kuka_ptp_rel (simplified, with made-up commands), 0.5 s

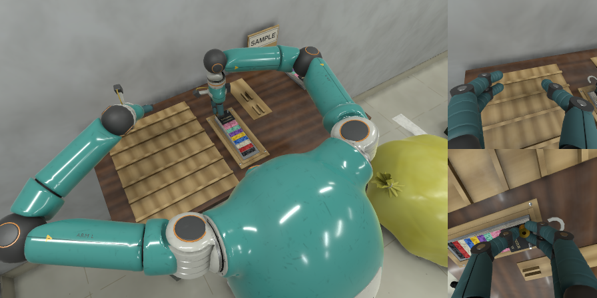R joints 101 48 -63 97 -90 98 -91, 496 -83 59, 0 0 -100, 95 -31 0, 7, tips 0 -12 145, 12 12 146, -12 12 146. L joints 94 85 -56 127 -115 62 -33, 558 193 185, 72 -23 -65, -30 -95 0, 63, tips 0 41 146, 12 -40 147, -12 -40 146. Torso joints 429. Base. Camera -96 240 811, 49 -28 -83, -53 -85 -3

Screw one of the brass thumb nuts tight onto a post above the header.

R: PTP_REL {A1 0.12, A2 -0.73, A3 -0.02, A4 -1.18, A5 -0.05, A6 0.41, A7 61.93}
R: GRIP(0.0)
L: GRIP(63.6)
